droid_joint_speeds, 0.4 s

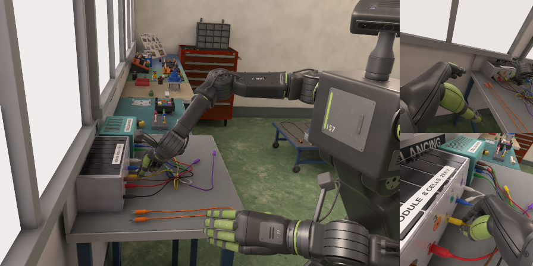R joints 89 30 -122 70 -120 82 -14, 612 -356 38, 44 -12 -89, -26 -97 0, 0, tips 15 36 124, 16 56 126, 7 43 74, -10 40 66, -22 39 60. L joints 31 50 -27 99 102 -42 14, 526 162 191, -2 -85 -53, -96 17 -23, 96, tips 15 12 123, 21 -106 124, 4 -106 125, -13 -107 122, -28 -104 102. Torso joints 456. Base. Camera 833 653 602, -37 -86 -36, -92 38 6

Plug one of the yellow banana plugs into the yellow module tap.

[-0.01, -0.03, 0.01, -0.06, 0.01, -0.01, -0.03, 1.00, 0.003, 0.029, -0.011, 0.006, -0.031, -0.014, 0.000, 0.000, -0.012, 0.000, 0.000, -0.012, 0.003, 0.001, -0.012, 0.00, 0.00, 0.00, -0.01, 0.00, 0.00, 0.00, 0.00, 0.000, 0.000, 0.000, 0.000, 0.000, 0.000, 0.000, 0.000, 0.000, 0.000, 0.000, 0.000, 0.000, 0.000, 0.000, 0.000, 0.000, 0.000, 0.000]
